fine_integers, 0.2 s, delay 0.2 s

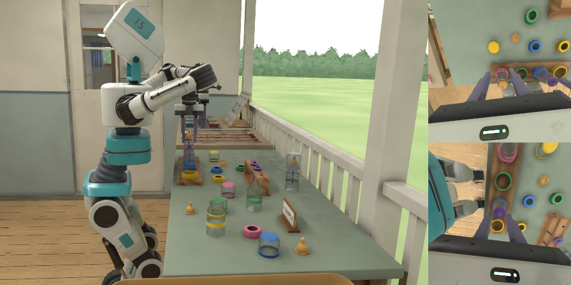R 310 -60 165, 1 0 -100, 98 -18 1, 39. L 414 136 203, 0 0 -100, -7 -100 0, 55. Base. Camera 24 -1574 493, 25 94 -21, 97 -25 2
31032,-6028,16541,24109,20037,46,3940,41422,13602,20260,-31362,1030,-7,5490,0,0,0

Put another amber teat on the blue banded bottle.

29565,-14677,17329,24950,19110,48,3940,42965,6210,16744,-31267,-2965,-70,7833,2,-11,-1
